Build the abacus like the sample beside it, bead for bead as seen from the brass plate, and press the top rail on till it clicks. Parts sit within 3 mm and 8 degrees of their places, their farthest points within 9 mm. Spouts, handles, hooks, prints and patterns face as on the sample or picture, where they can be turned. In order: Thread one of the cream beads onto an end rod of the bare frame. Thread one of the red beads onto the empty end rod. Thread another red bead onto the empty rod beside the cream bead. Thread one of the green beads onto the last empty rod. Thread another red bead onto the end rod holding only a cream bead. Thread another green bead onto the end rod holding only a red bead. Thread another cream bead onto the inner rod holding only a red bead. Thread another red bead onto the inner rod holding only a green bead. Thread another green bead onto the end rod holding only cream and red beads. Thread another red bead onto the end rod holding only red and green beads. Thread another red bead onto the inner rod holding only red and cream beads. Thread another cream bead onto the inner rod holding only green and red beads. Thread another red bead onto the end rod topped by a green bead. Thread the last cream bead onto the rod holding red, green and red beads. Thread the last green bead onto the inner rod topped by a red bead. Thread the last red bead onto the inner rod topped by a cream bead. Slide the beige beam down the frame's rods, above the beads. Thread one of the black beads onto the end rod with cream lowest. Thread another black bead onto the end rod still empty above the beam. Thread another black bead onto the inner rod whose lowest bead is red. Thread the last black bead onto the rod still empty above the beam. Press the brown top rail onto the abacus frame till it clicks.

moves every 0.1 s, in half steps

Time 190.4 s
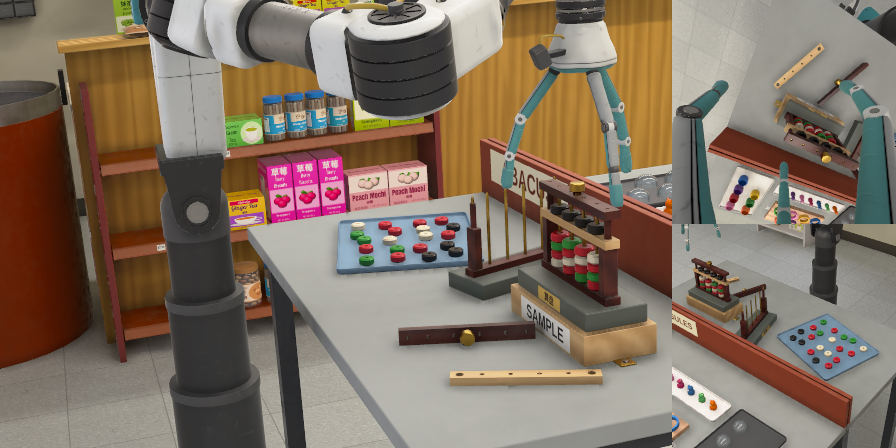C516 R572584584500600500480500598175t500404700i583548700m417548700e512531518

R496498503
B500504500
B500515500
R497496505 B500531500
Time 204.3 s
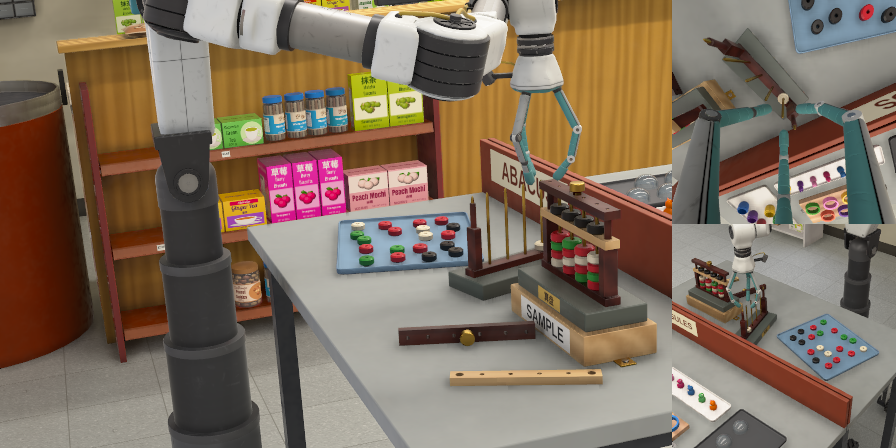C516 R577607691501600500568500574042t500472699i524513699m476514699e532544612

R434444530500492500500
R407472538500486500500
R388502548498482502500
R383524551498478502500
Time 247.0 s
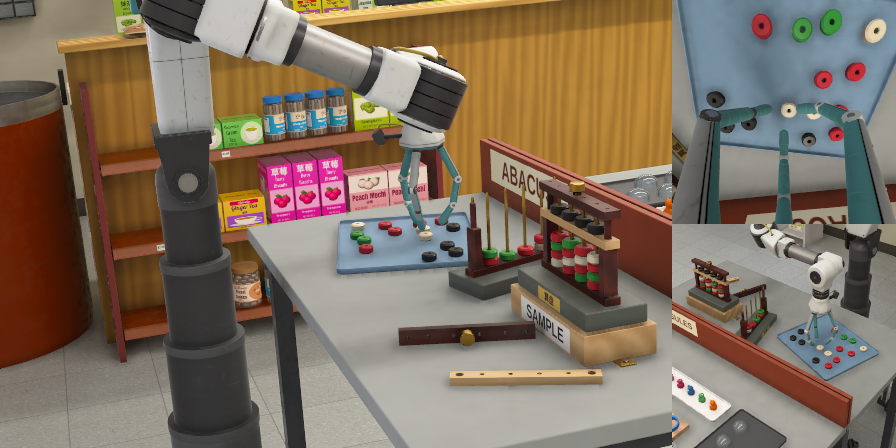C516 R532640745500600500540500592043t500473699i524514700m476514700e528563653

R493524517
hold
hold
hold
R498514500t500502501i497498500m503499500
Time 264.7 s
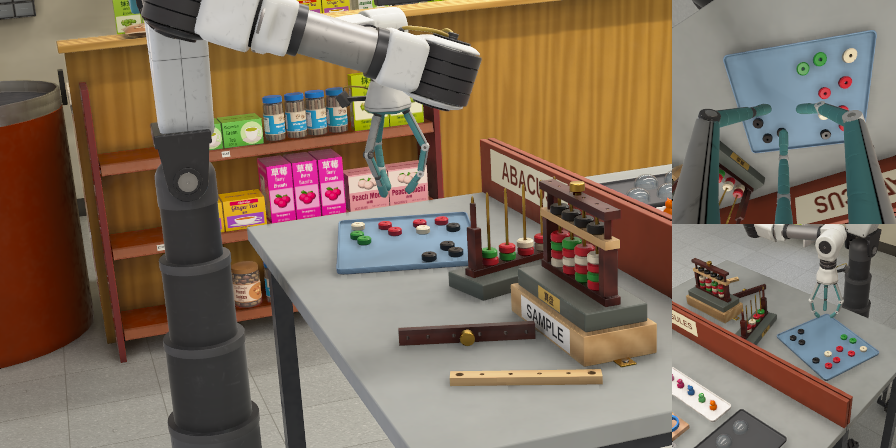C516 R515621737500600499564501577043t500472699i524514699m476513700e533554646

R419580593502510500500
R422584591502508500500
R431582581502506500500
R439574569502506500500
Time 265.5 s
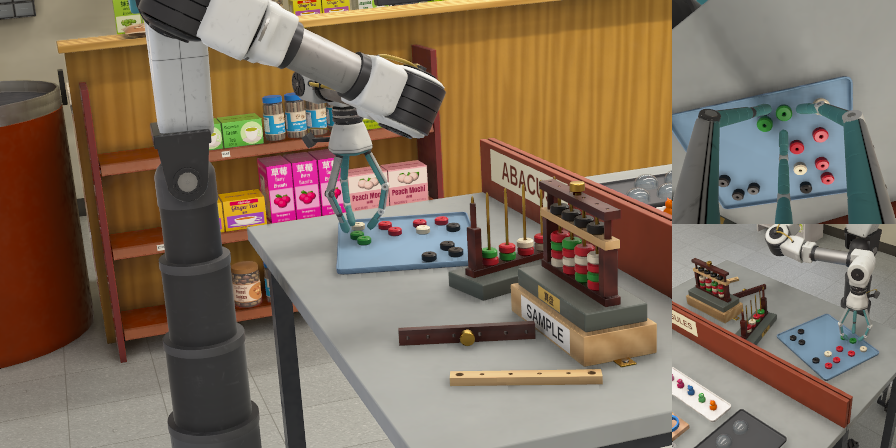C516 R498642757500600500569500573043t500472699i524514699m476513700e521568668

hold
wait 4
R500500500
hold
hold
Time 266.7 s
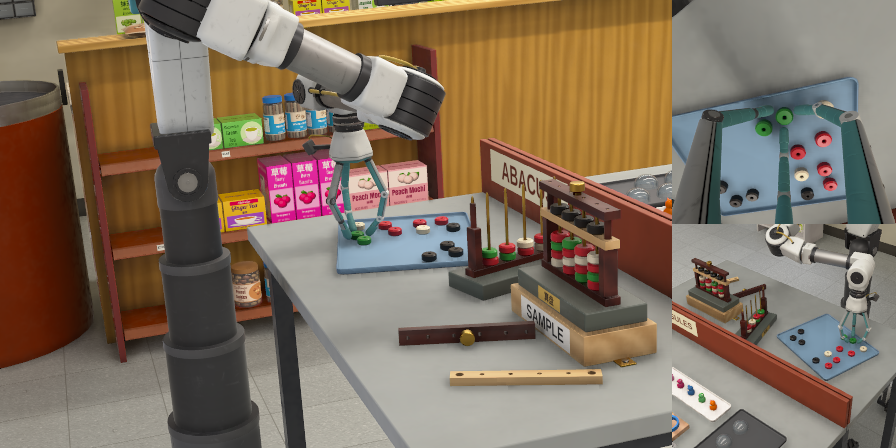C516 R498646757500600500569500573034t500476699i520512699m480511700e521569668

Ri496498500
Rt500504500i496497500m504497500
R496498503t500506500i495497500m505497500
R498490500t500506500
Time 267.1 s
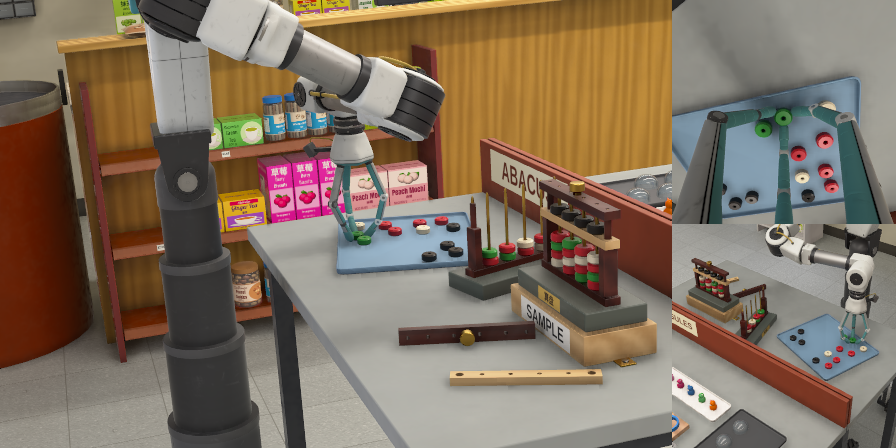C516 R499647757500600500569500573025t500480700i516509700m485509700e521569668

R503468495t500504499i495497498m505497498
R516444487t500508496i488493495m512493495
R536420472t500513494i482489492m518489492
R557406456498500500500t500512496i485491494m515491494
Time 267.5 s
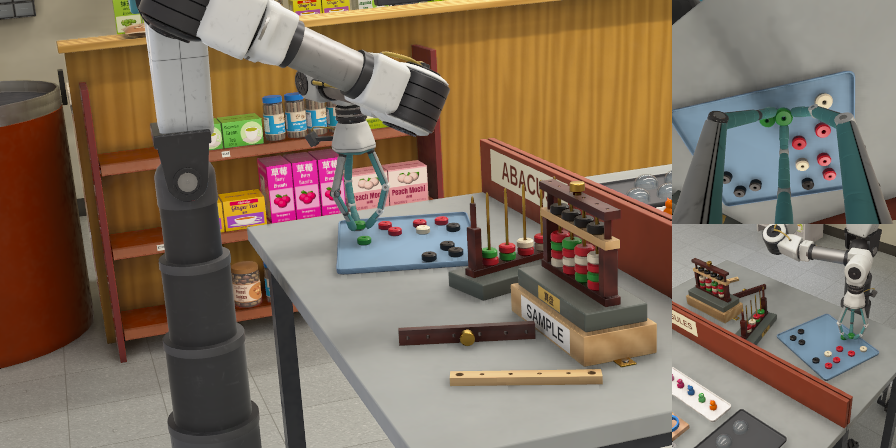C516 R501639755500600501569500573022t500482699i515509699m486508699e524566665

R575406440t500509498i488492496m511493496
R585410430
R590418424
R594424421i488493495m511494496
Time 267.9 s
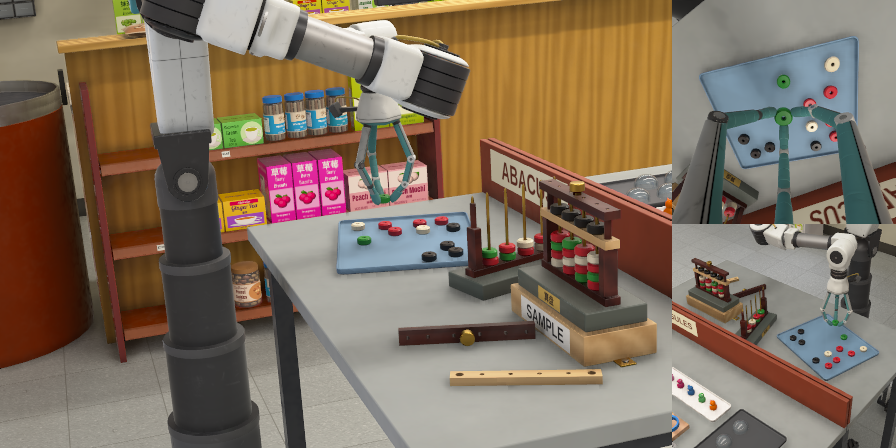C516 R514624744500600500569500573022t500481699i515509700m486508699e531558653

R598430420e531444411
R599436418
R601442418
R603448415
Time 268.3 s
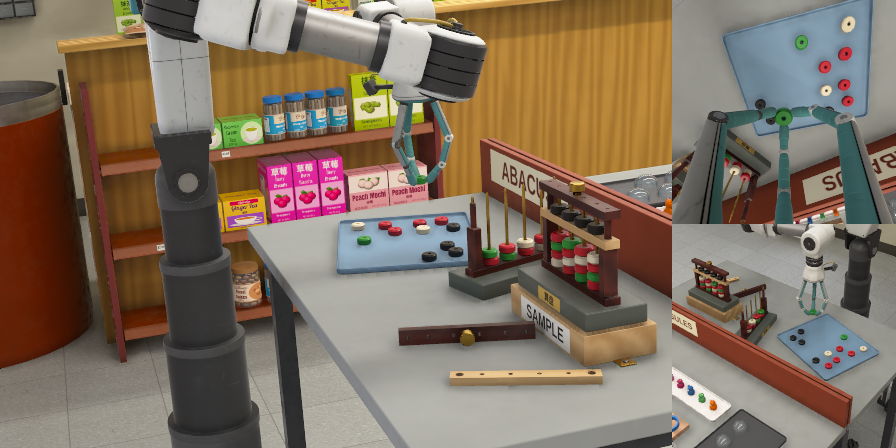C516 R531613729500600500569500573022t500481699i515509699m486508699e535549638

R605454415
R605458413
R607464413
R609470412
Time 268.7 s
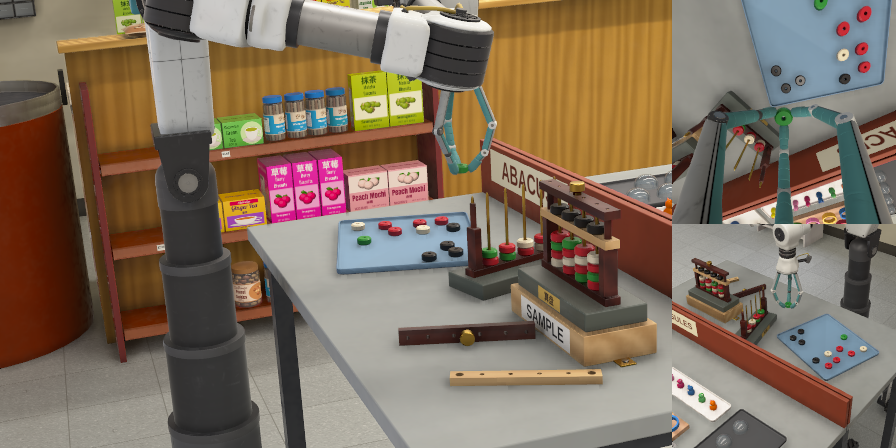C516 R549606714500600500569500573022t500481699i515509699m486508699e535543624

R608480410
R608486410
R601492418
R589498428e494482463
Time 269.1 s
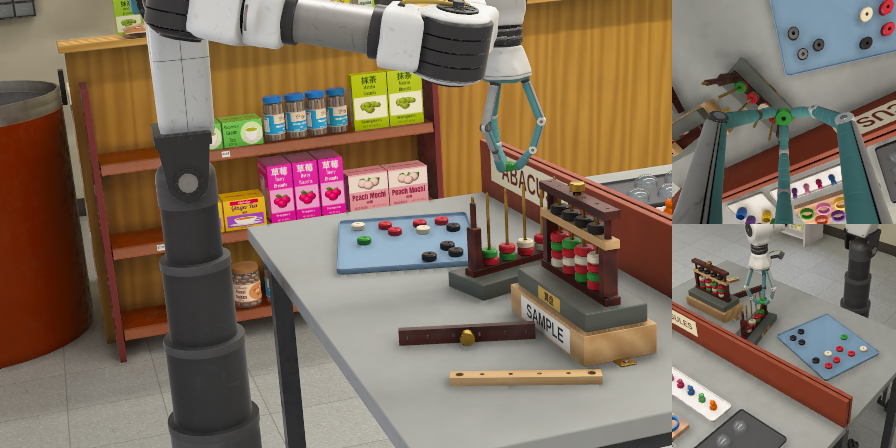C516 R565604701499600500569500573022t500481699i515509699m486508699e534540614

R566502446
R544504462
R523502480
hold
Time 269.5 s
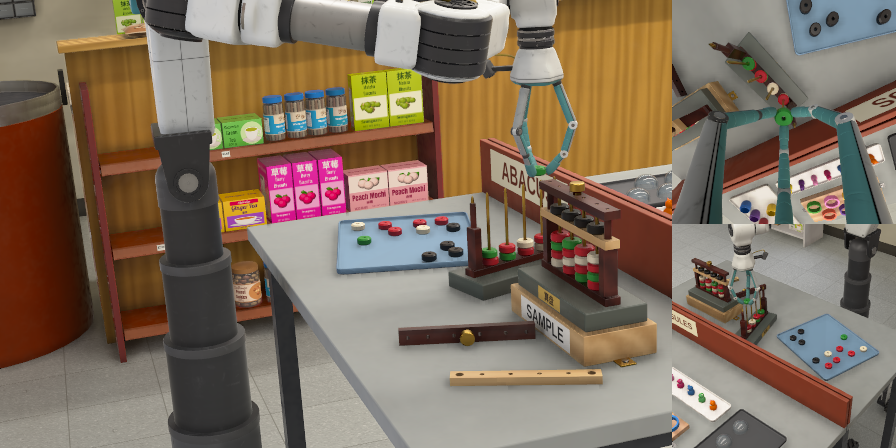C516 R577605691499600500569500573022t500481699i515509699m486508699e533538611

Ri489492496
hold
hold
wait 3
R496496503
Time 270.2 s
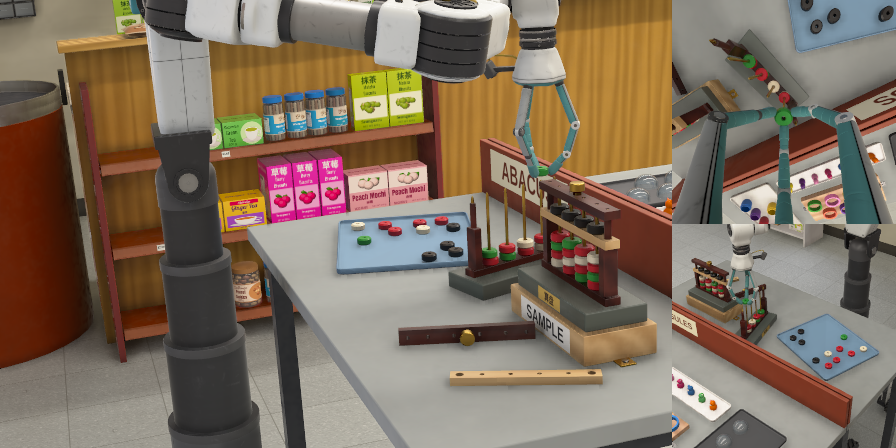C516 R578605691500600500569500573022t500481699i515509699m486508699e533538611

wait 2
R496502503500502500500
R498508502
R498516502500504500500
R498522502
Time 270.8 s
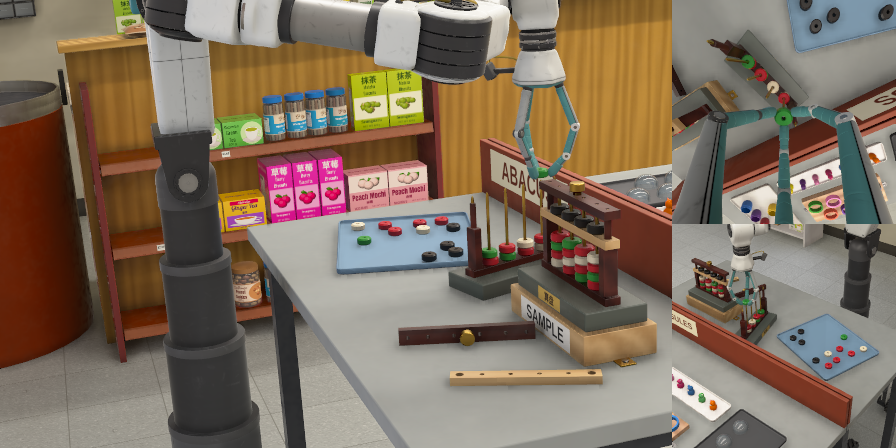C516 R578606691500600500569500572022t500481699i515509699m486508699e533539611

R496532503
R496544501
R496564501
R496580503
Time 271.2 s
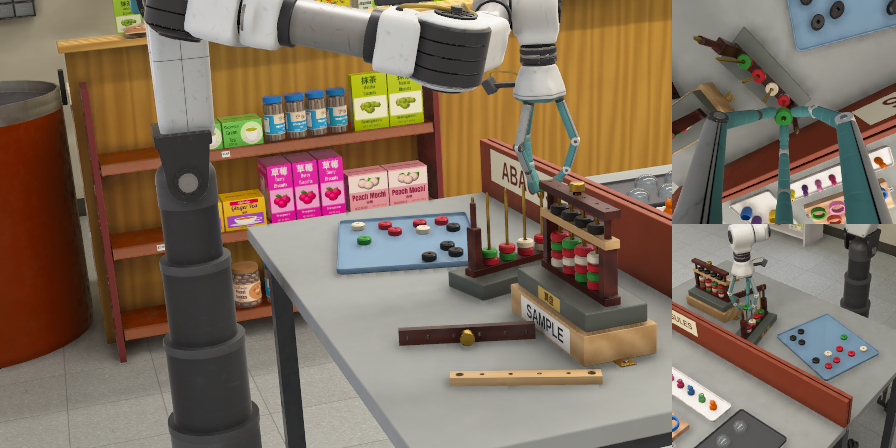C516 R578613691500600500570500571022t500481699i515509699m486508699e532542611

R496586503
R496580503
R496564501
R496546503
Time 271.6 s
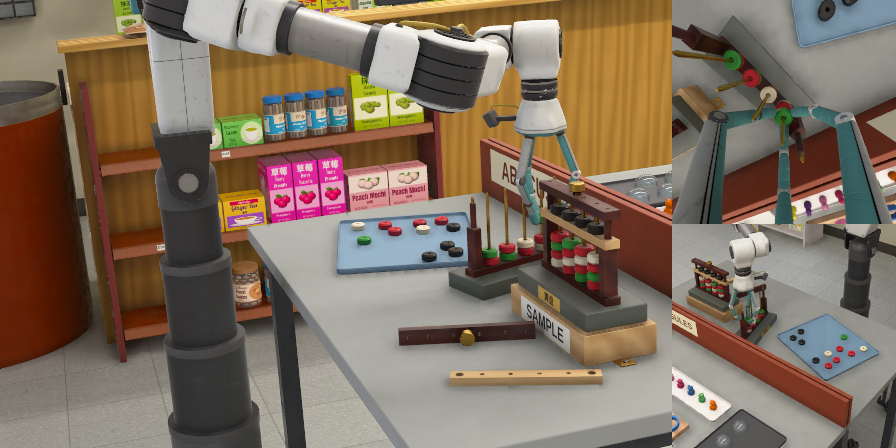C516 R578627691500600500570501571022t500481699i515509699m486508699e531549612

R496526503i487492495m512492495
Ri488492495m511493495
hold
hold
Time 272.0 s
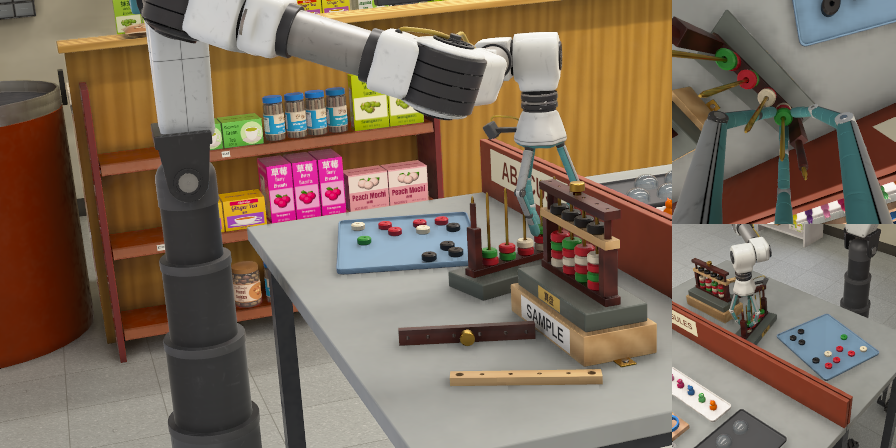C516 R578630691500600500570500571022t500481699i515509699m486508699e530551613

hold
R498498500t500504499i494496498m506497498
R498500500t500499500i500500501m501500500
Ri501500500m499500500
Rt500499500i501501500m499501500
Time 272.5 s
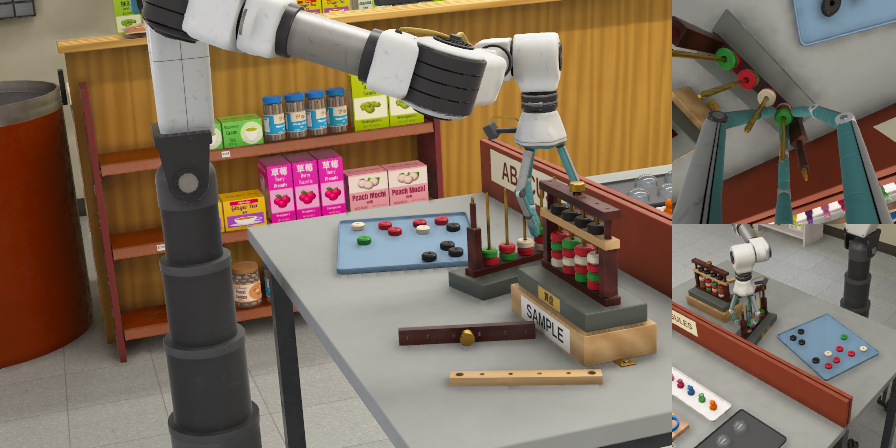C516 R578631691500600500570500571025t500480699i516510700m485509699e530551613

R498494502t500498500i501501499m498501500
R498482502t500497500i502501500m498501500
R498454502t500493500i507503500m493504500e507474493
R498422500m493504500
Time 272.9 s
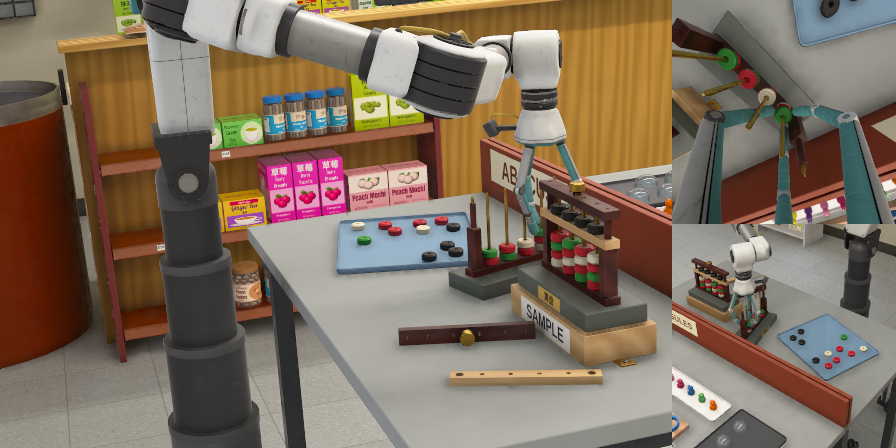C516 R578630691500600500570500571030t500477699i518511699m482510699e531550613

R498390500
R497372505i502501500
R492374514500498500500
R486392527
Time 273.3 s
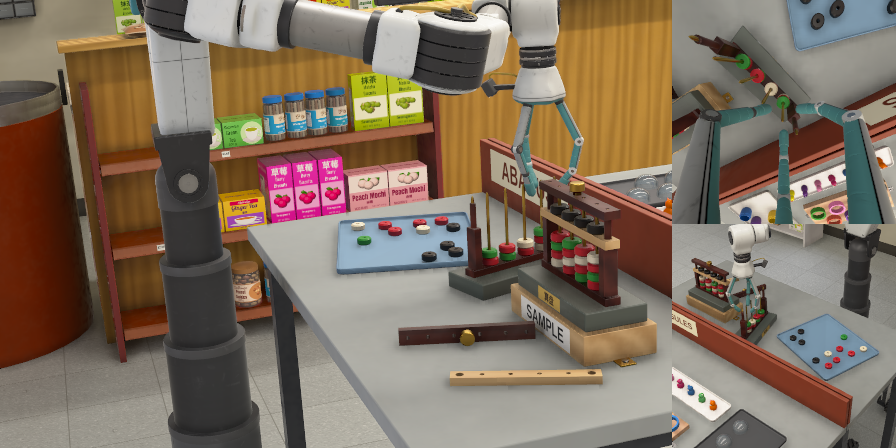C516 R578610691500600500570500571043t500472699i524514699m476513699e533541611

R471426556500494500500
R458456588500490500500e518482560
R445488615498486500500e518496582
R443510628498484500500e516502595
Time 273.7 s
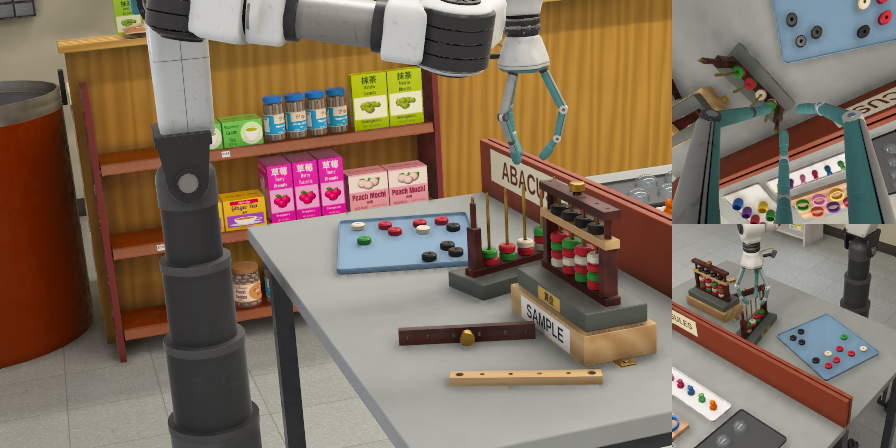C516 R572600703500600500566500575043t500472699i524514699m476513699e536537620

R439528630500480500500
R441540628500480500500
R440550624502478500500
R442558622500478500500
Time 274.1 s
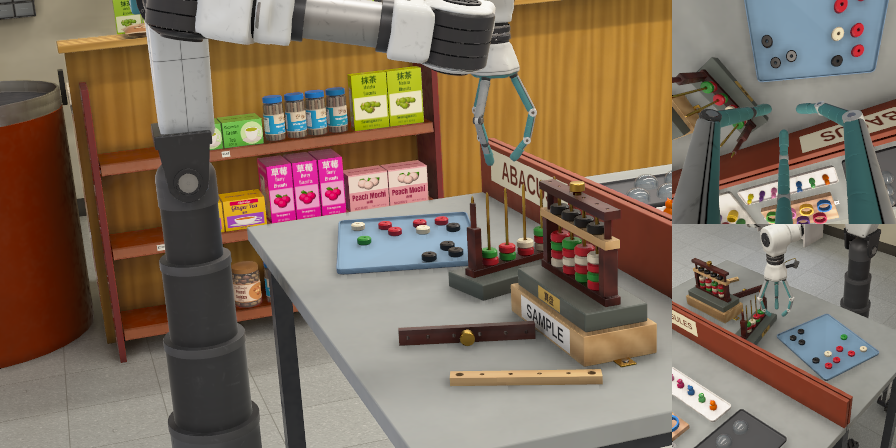C516 R563606725500600499557501582043t500472699i524514699m476513699e537540637

R443564619502476500500
R445568617502478500500
R446576613502478500500
R448580610500478498500e469532603
